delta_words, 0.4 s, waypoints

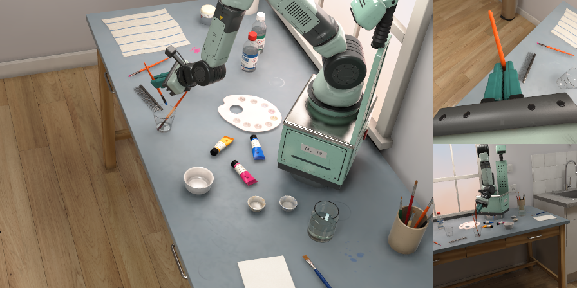R -85 1253 1600, -66 58 47, 39 -28 88, 6. Camera 2253, 5 68 73, 100 -7 0

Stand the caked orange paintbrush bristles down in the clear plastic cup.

R left 4 down 2 away 11 cw 1 tipleft 1 close 6
